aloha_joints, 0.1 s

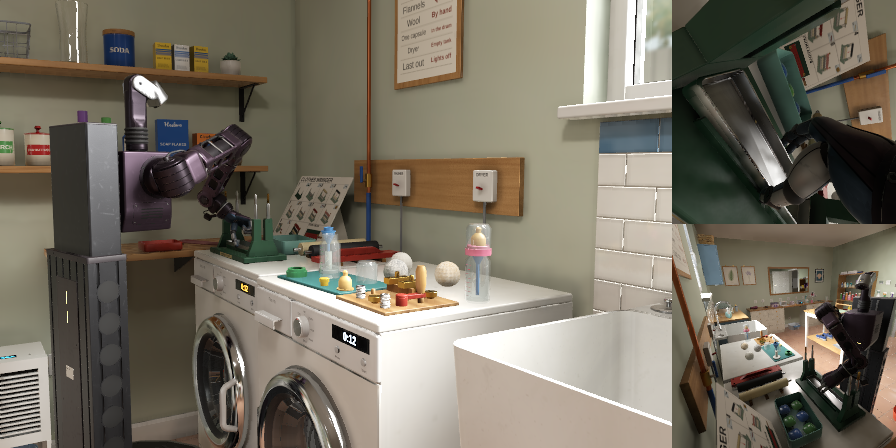R joints 115 -14 -131 96 85 -81 111, 461 37 898, -7 -43 -90, 97 -25 5, 54, tips 13 5 105, 20 72 106, 5 72 106, -8 34 55, -18 33 50. Torso joints 619. Base. Camera -828 -1660 1157, 71 70 -9, 70 -71 0
[2.002, -0.246, -2.292, 1.673, 1.488, -1.413, 1.938, 0.67, 0.013, 0.005, 0.105, 0.020, 0.072, 0.106, 0.005, 0.072, 0.106, -0.008, 0.034, 0.055, -0.018, 0.033, 0.050, 0.619, 0.000, 0.000, 0.000]

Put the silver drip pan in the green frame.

[2.001, -0.246, -2.292, 1.673, 1.488, -1.413, 1.938, 0.46, 0.013, 0.018, 0.104, 0.019, 0.066, 0.105, 0.005, 0.064, 0.104, -0.008, 0.034, 0.052, -0.018, 0.033, 0.049, 0.619, 0.000, 0.000, 0.000]
